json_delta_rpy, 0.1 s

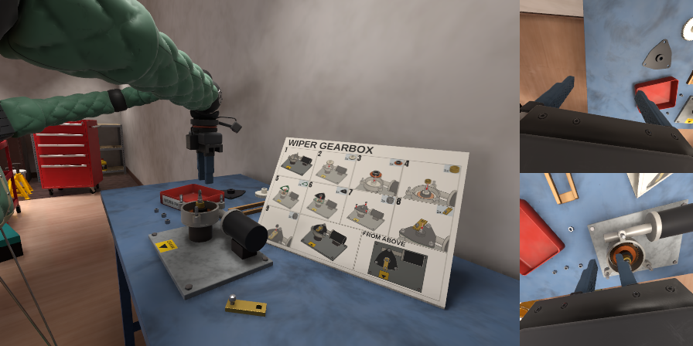R 683 -250 1019, 0 0 -100, 16 -99 0, 34. L 809 275 1124, 0 0 -100, 0 -100 0, 110. Camera 518 -903 1183, 44 87 -22, 90 -44 3

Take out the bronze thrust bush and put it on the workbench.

{"right": {"position": {"x": -7.3, "y": -12.3, "z": -0.1}}}
